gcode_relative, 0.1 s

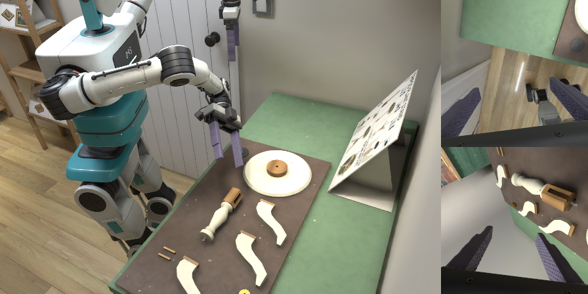R 464 -192 975, 23 -89 -40, 55 45 -70, 80. L 432 297 1098, 0 0 -100, 0 -100 0, 128. Base. Camera 598 -972 1652, -15 77 -62, 99 14 -8

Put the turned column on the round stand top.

T1 G91 G1 X-0.5 Y-2.4 Z-4.0 A0.6 B-2.2 C-3.2 S80.2
